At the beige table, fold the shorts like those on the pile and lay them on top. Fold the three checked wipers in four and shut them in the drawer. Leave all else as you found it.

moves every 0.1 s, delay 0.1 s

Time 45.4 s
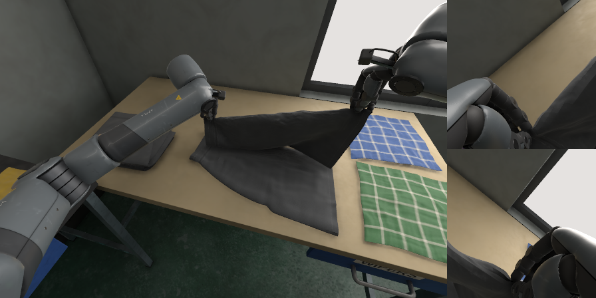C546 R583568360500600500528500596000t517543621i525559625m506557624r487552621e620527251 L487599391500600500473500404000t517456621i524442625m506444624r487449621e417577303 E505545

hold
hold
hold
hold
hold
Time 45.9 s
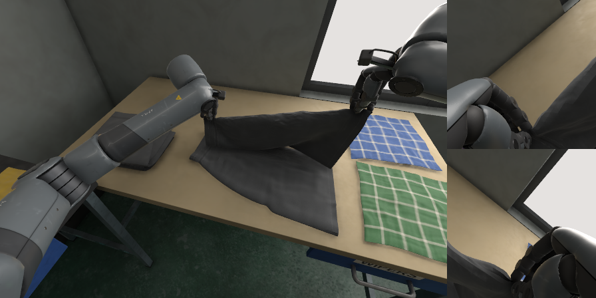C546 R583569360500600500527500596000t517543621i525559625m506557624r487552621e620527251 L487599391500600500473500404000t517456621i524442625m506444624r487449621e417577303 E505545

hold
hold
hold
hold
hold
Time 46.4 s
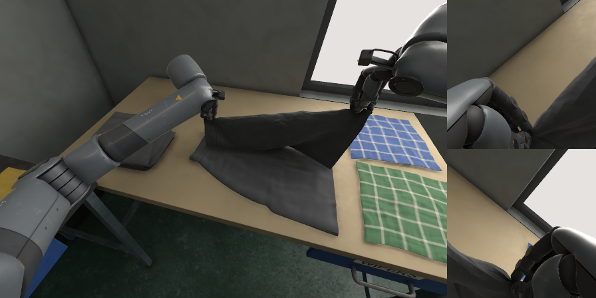C546 R583569360500600500528500596000t517543621i525559625m506557624r487552621e620527251 L487599391500600500473500404000t517456621i524442625m506444624r487449621e417577303 E505545

hold
hold
hold
hold
hold
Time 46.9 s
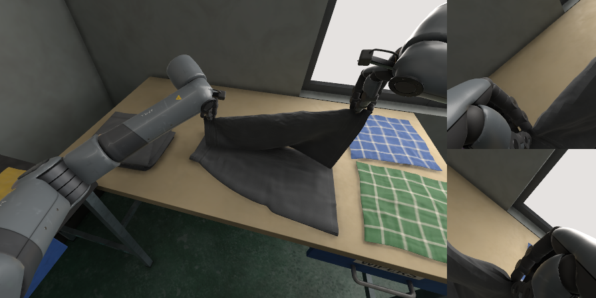C546 R583569360500600500528500596000t517543621i525559625m506557624r487552621e620527251 L487599391500600500473500404000t517456621i524442625m506444624r487449621e417577303 E505545

hold
hold
hold
hold
hold
hold
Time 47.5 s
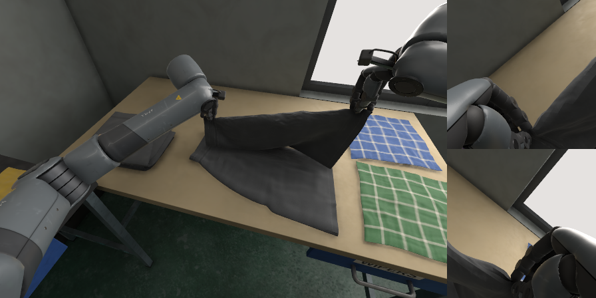C546 R583569360500600500527500596000t517543621i525559625m506557624r487552621e620527251 L487599391500600500473500404000t517456621i524442625m506444624r487449621e417577303 E505545

hold
hold
hold
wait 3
R497502490502498500500 L498502495502500500500
R494505481504496499500 L497503492504500499500
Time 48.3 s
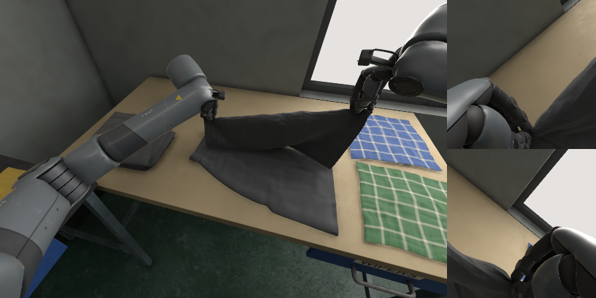C546 R583569360500600500527500596000t517543621i525559625m506557624r487552621e620527251 L487599391500600500473500404000t517456621i524442625m506444624r487449621e417577303 E505545

R493507476505496499500 L496504490505500498500
R493508477505496499500 L496503490506500498500
R494510478505495499500 L496505492506500499500
R494511479505495500500 L496505493505500499500
R494511479505495500500 L497505492505501499500
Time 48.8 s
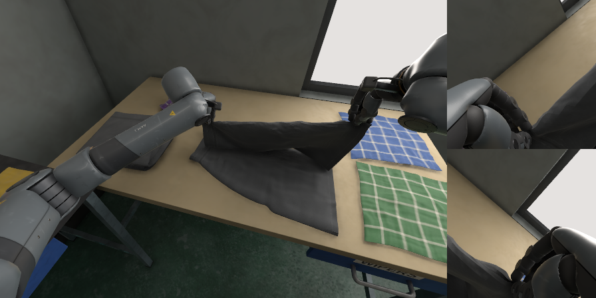C546 R580573350502600509520491598000t517543621i525559625m506557624r487552621e622526240 L485601388503600510473510404000t517456621i524442625m506444624r487449621e412581298 E505545

R494511479505495499500 L497505491505500498500
R494513479505496499500 L496506491505500498500
R495513481504496500500 L496505492505500499500
R498510486503497501500 L498504494504500499500
R500507491502498500500 L499504496
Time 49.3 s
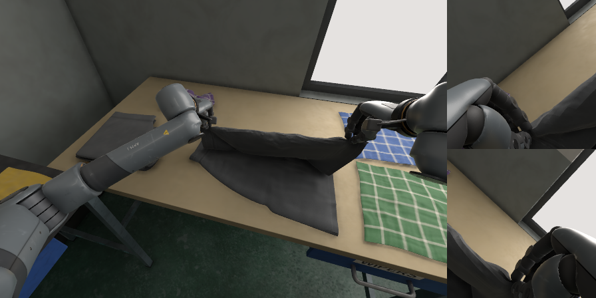C546 R576579340502598518511482598000t517544621i525559625m506557624r487552621e622524227 L483603384505598519473519406000t517456621i524442625m506444624r487449621e407586292 E505545

R499506493501498500500 L499502497501500500500
R500503492502499501500e496491504 L499502497501500500500
R501502489502499500500e486471501 L499502497502500500500
R496505485502497500500e475454504 L498502496502500499500
R489508485503495499500e461437512 L498503495502500499500
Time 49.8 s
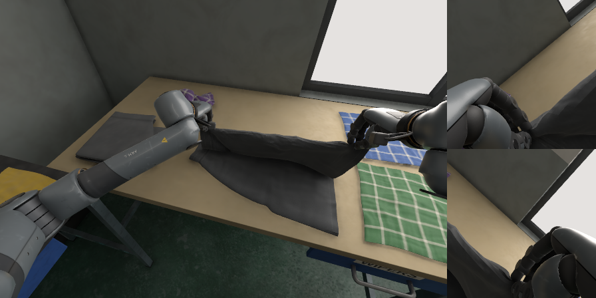C546 R578580338502598521511479597000t517544621i525559625m506557624r487552621e619520222 L483605383506597522473523406000t517456621i524442625m506444624r487449621e405587290 E505545

R482517482503492498500e455437520 L497504494504500499500
R478526478503490498500e466457523 L496507493505500499500
R482528476502490500500e487484519 L496508494505500499500
R495522479504494501500e503503511 L498507493505500499500
R501519481505495501500e511512508 L499506492505500498500t503480491
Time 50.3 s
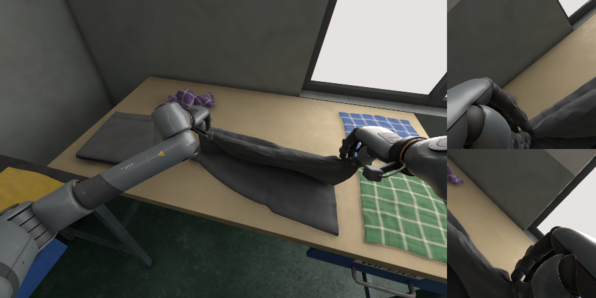C546 R573588331502596527501472596000t517544621i525559625m506557624r487552621e605499223 L482607381508596528474529408000t517456621i524442625m506444624r487449621e403590285 E505545

R500519482505495501500e516517508 L497507493505500498500
R499518484505495501500e520522507 L496508494506500499500
R500519485505496500500e522527505 L497509493506500499500m500508496
R500521485505496500500e522529506 L498508493505500498500
R500521486505495501500 L498507494505500498500
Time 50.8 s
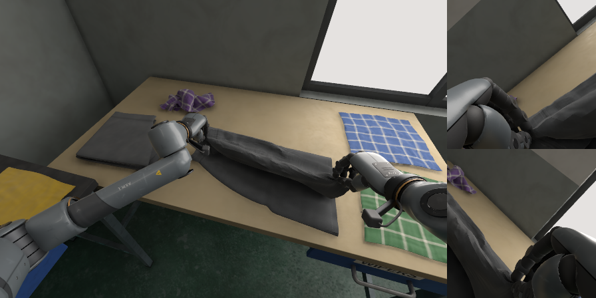C546 R570598324498593537494463593000t517544621i525559625m506557624r487552621e611506223 L480611378511592538475539412000t517456621i524442625m506443624r487449621e400595278 E505545

R500522488504495501500 L497508494505500499500
R498522489504495500500 L497510494505500499500
R498523490505495501500 L497509494505500498500
R498523491505495501500 L497509495505500498500
R499523492505496501500 L498509495505500499500
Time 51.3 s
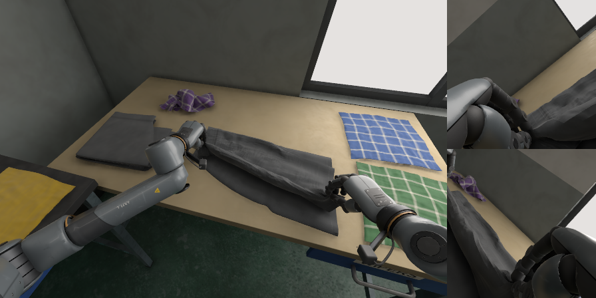C546 R568610320493589545486455588000t517544621i525559625m506557624r487552621e619519225 L479615376513588546476548416000t517456621i524442625m506443624r487449621e399599271 E505545

R499520493504496501500 L498507495505500499500
R500511496 L499504497
hold
hold
hold
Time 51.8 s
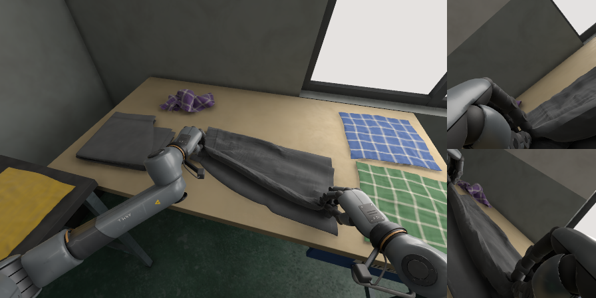C546 R567618318489586549482450585000t517544621i525558625m506557624r487552621e622528226 L478618375515585551477553419000t517456621i524442625m506443624r487449621e400603266 E505545

hold
R502500498
R503500497 L500501498
hold
hold
L500500498
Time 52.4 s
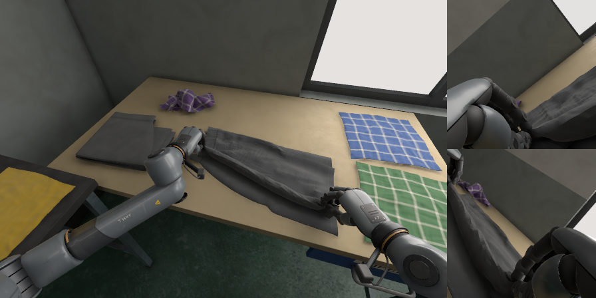C546 R567618318489587549482450585000t517544621i525558625m506557624r487552621e622528226 L478618375515585551477553419000t517456621i524442625m506443624r487449621e400603266 E505545

hold
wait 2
R502489502498502499500 L500495501498500501500
R504478506496504499500 L501490504496500501500
R504473507496504499500 L501488505496500501500
R505473507496504499500 L501488505496500501500e501486524
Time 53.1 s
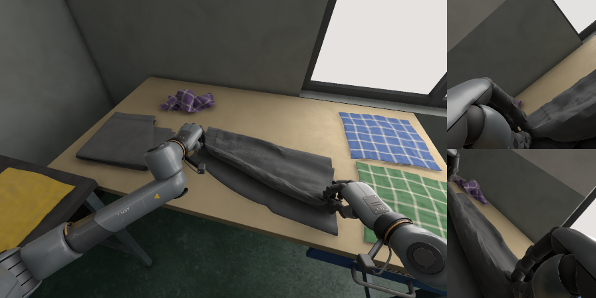C546 R568612320492589546485454587000t517544621i525558625m506557624r487552621e620523225 L478615376514587548477550417000t517456621i524442625m506443624r487449621e399601269 E505545

R506474508496504499500 L502488505496500502500e502485524
R505475509496504499500 L502488505495500502500e505487523
R505475510496504499500 L502490506495500501500
R506476510495504499500 L502490506496500501500
R506476511495504500500 L502490506496500501500
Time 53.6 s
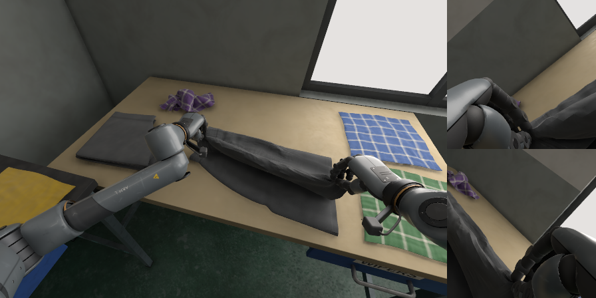C546 R570598326496592539491461592000t517544621i525558625m506557624r487552621e613510223 L479609379512591541475542413000t517456621i524442625m506443624r487449621e399594277 E505545

R506477511496504500500 L502490506495500502500
R506478512496504499500 L502491506495500502500
R506479513496504499500 L502492506496500501500
R505479513496504500500 L502493507496500501500
R505480514496504500500 L502493507496500501500
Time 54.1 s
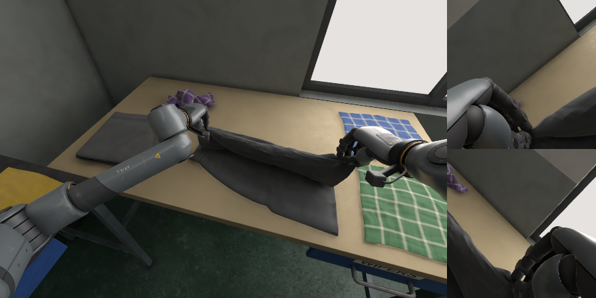C546 R572586334499595530497470595000t517544621i525558625m506557624r487552621e605499224 L480604383510594533474534410000t517456621i524442625m506443624r487449621e401589285 E505545

R505481516496504500500 L503493507495500501500
R505482516496505500500e482487523 L503494507495500502500
R505482517496505500500e492496521 L503494507495500502500
R507483517495506501500e497500522 L503494507495500502500
R508484517495506501500e498501525 L503494508495500502500
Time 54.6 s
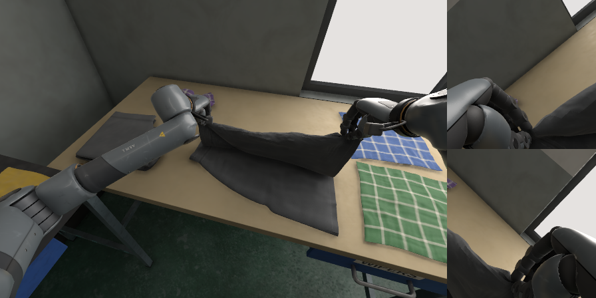C546 R574576344501597522505478597000t517544621i525558625m506557624r487552621e595491229 L482601387507597524473525407000t517456621i524442625m506443624r487449621e405585291 E505545

R508484519495506500500e498502528 L503495509494500502500
R507484521495506500500e497503531 L503495510494500502500
R507484521495506501500e496504533 L503494510495500501500
R507484522495505501500e495505535 L504495509495499501500
R506484523495505500500e494508538 L504495509495499502500
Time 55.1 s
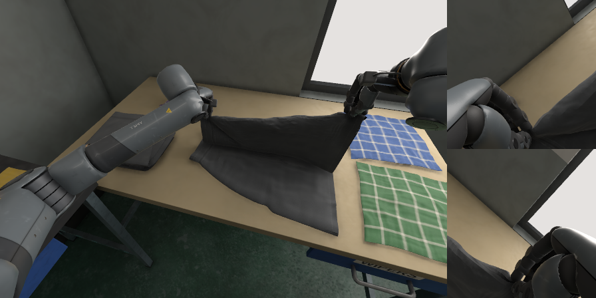C546 R577568356501599512516488598000t517544621i525558625m506557624r487552621e596493238 L484598393504599513473514405000t517456621i524442625m506443624r487449621e411579298 E505545

R506485525495505500500e495512540 L504496510494500502500
R506486526495505501500e496516541 L504497510494500502500
R506487526495505501500e498521543 L504497511495500502500
R505488526496505500500e499528545 L504497510495500501500
R505492517497504500500e498524535 L502498506497500501500
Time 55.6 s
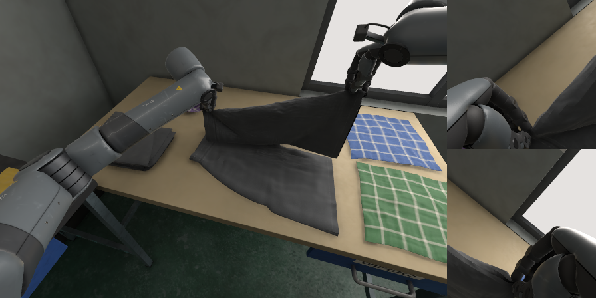C546 R581560371501600502525498597000t517544621i525558625m506557624r487552621e598500252 L486596399501600503473503404000t517456621i524442625m506443624r487449621e419574305 E505545

Re495513522
L500500497500500500500
L499499497
hold
hold
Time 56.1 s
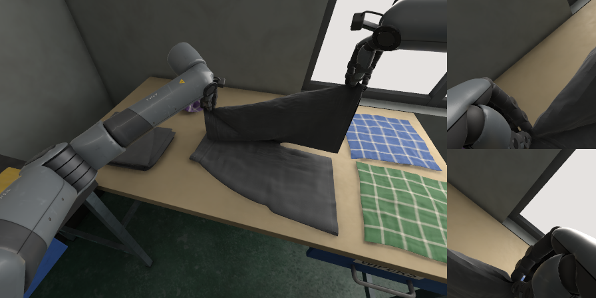C546 R582559374500600500528500596000t517544621i525558625m506557624r487552621e599506259 L486595400500600500473500404000t517456621i524442625m506443624r487449621e421572307 E505545

hold
hold
R499500497
hold
hold
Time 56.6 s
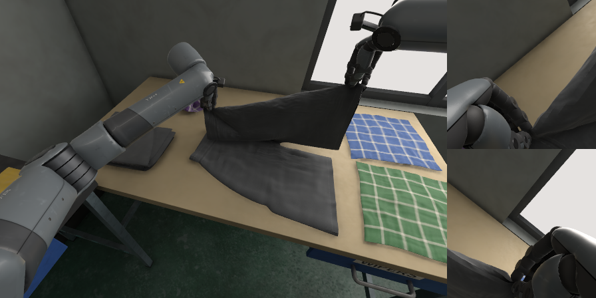C546 R581559374500600500528500596000t517544621i525558625m506557624r487552621e599506258 L486595400500600500473500404000t517456621i524442625m506443624r487449621e421572307 E505545

hold
hold
hold
hold
hold
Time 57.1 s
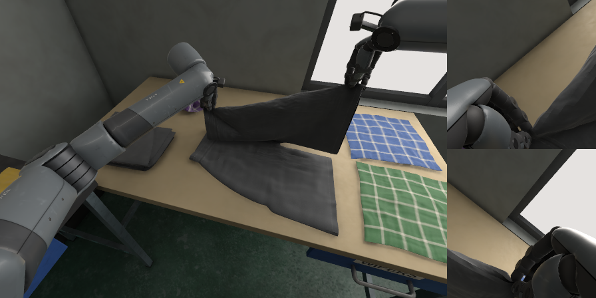C546 R581559374500600500528500596000t517544621i525558625m506557624r487552621e599506258 L486595400500600500473500404000t517456621i524442625m506443624r487449621e421572307 E505545

hold
hold
hold
hold
hold
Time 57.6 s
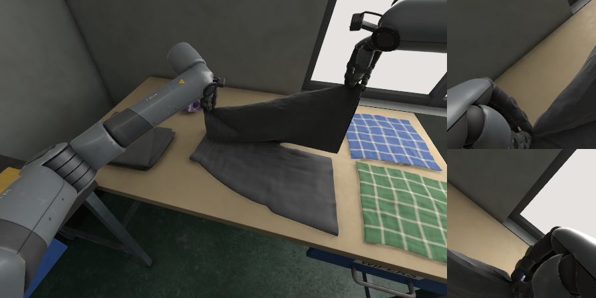C546 R581559374500600500528500596000t517544621i525558625m506557624r487552621e599506258 L486595400500600500473500404000t517456621i524442625m506443624r487449621e421572307 E505545

hold
R503503506504500499500e494507516 L501500502
R506507514508500498500e495511518 L501501506
R508511514509500498500e495511517 L502502507
R506511510509500498500e495508514 L502502505
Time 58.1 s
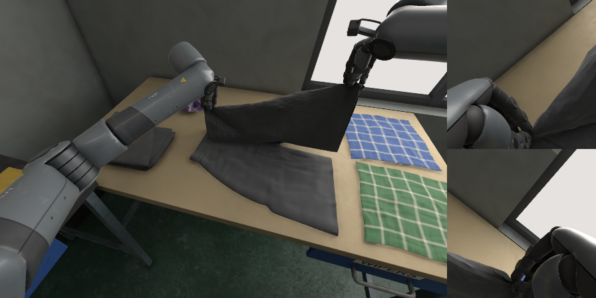C546 R583561379502600507527492596000t517544621i525558625m506557624r487552621e600507260 L487596402500600500473500404000t517456621i524442625m506443624r487449621e423571307 E505545

R505510506509500497500 L501502502
R503510502510500497500 L499502500
R501512499510500497500 L499503500
R500513496509500498500 L500504499
R499514491505499499500 L500506496502500500500
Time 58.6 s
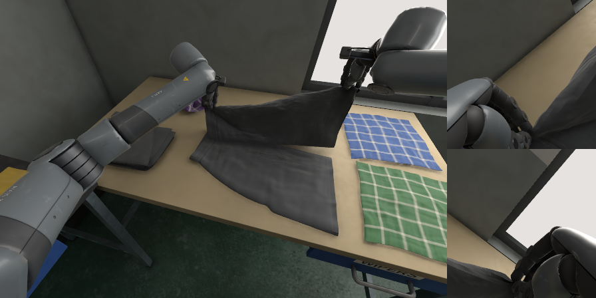C546 R585566383507597524527475593000t517544621i524558625m506557624r487552621e602510259 L487597404500600500473500404000t517456621i524442625m506443624r487449621e425571308 E505545

R497514486502498500500 L498508492505500499500
R496514481500498500500 L497509488506500498500
R495515477500498500500 L496509486505500498500
R495516475501497500500e502500498 L497508487505500498500
R496519475501496500500e502500497 L496508487506500498500
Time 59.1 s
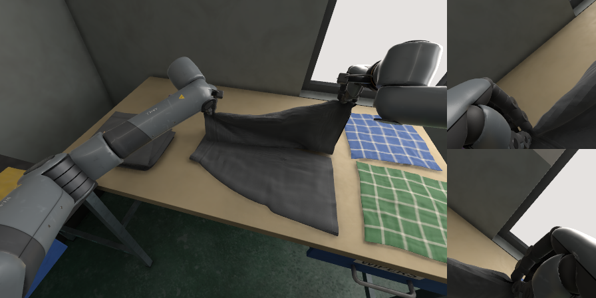C546 R582574375507596528523472593000t517544621i525558625m506557624r487552621e608513254 L486601400502600509473509404000t517456621i524442625m506443624r487449621e419576304 E505545

R495519475501495500500e502501497 L497507487506500498500
R494520474501495500500e503503497 L496507486505500499500e492507493
R494520473501495500500e503502497 L496506486505500499500
R495522472501495500500e502501498 L495507485506500498500
R495522472501495500500e502502498 L496507485506501498500
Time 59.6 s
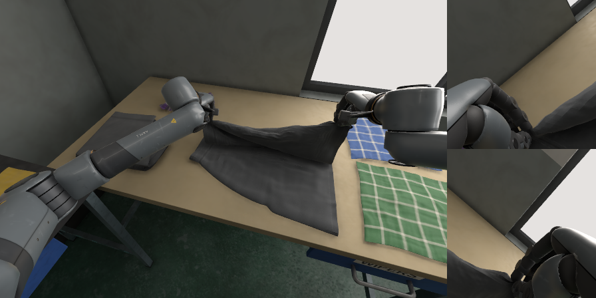C546 R579584362505595530515469594000t517544621i525558625m506557624r487552621e613515245 L484605394505598519473520406000t517456621i524442625m506443624r487449621e411581298 E505545

R495522472501496500500e502503498 L496506485505500499500
R494521472502496500500e502504499 L496506485505500498500
R495520472502495500500e502503499 L496507485506500498500
R495519472501495500500e502503499 L495507485506500498500
R495518473501495500500e502504499 L496506485505500499500
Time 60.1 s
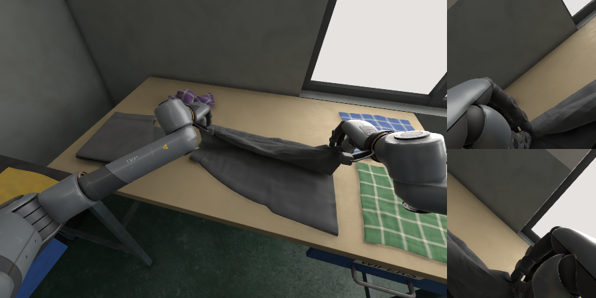C546 R576596348502594534506466594000t517544621i525558625m506557624r487552621e618520238 L482608387509595530474531409000t517456621i524442625m506443624r487449621e404587289 E505545

R496517474502496500500e502505498 L496507485505500499500
R496517474503496500500e502504498 L496507485505500499500
R496515474504495501500e500503500 L496508485504500499500
R496515474504495501500 L496507486504500498500
R496514475504495500500 L496508485505500498500
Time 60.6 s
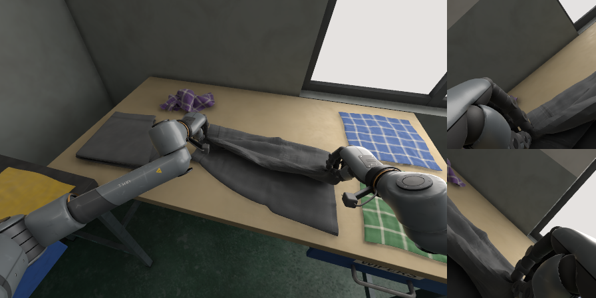C546 R572605336499592539499461592000t517544621i525558625m506557624r487552621e621527230 L480611380511592538475539412000t517456621i524442625m506444624r487449621e400592281 E505545

R496514475503495500500 L496508485505500499500
R496513475503495501500 L496508485504500499500
R496513475504495501500 L496508485504500499500
R496513476504495501500 L496508485504500499500
R496513477503495501500 L496508485505500499500
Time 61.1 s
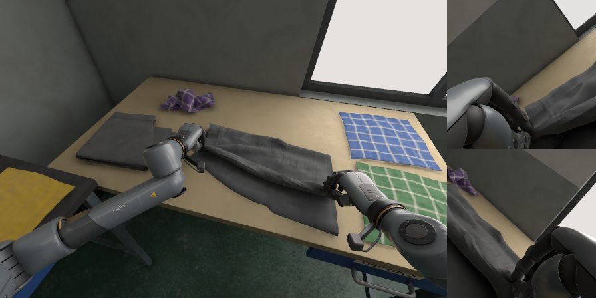C546 R569614323494589546491454588000t517545621i525558625m506557624r487552621e623533222 L477616373513588546476548416000t517456621i524442625m506444624r487449621e396598269 E505545

R496512478503495500500 L496508485505500499500
R496511479504495500500 L496507486504501499500
R498506486 L498505490502501499500
R500501493 L499503496
hold
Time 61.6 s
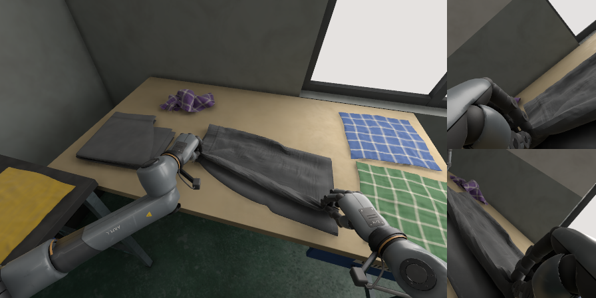C546 R567619316491586550486449585000t517545621i525558625m506557624r487552621e623532222 L476618368515585551476553419000t517456621i524442625m506444624r487449621e395601261 E505545

hold
hold
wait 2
R502497498
hold
hold
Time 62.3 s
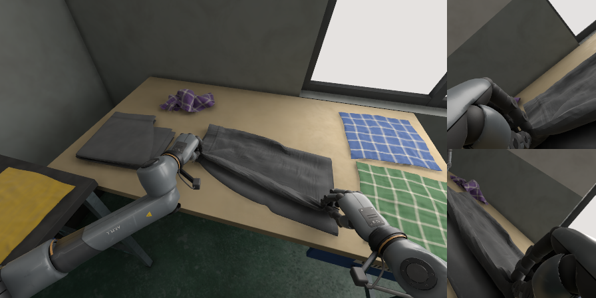C546 R567618317491586550486450585000t517545621i525558625m506557624r487552621e623533221 L476618368515585551476553418000t517456621i524442625m506444624r487449621e395601261 E505545

hold
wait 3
R501499494504498501500 L499500497505499499500
R501498491508496502500 L499500495509499497500
R501498490509495502500 L499501494511500497500
R502498490509495502500 L499500494511501497500
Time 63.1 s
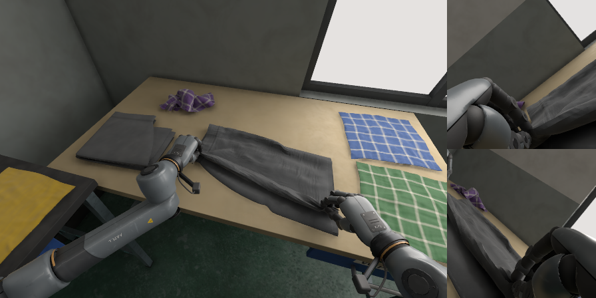C546 R567618315488582556483443580000t517545621i525558625m506557624r487552621e623532222 L476618367517580558479560423000t517456621i524442625m506444624r487449621e397604257 E505545

R501498491509495502500 L499501495511500497500
R501499493508495502500t503519491e488481547 L499501496510500497500
R500499495505497501500t502513494i499487495m500494497r500502500e491486536 L500502496506500498500t502486494i499513495m500506497r500499500
R501498497502498500500t501500500i500495498m500499499r499506500e495494517 L500501497t501500500i500504498m500501499r499494500
R501498496t500490502i500501500m500503500r499507500e498497507 L499499497t500510502i500498500m500497500r499493500
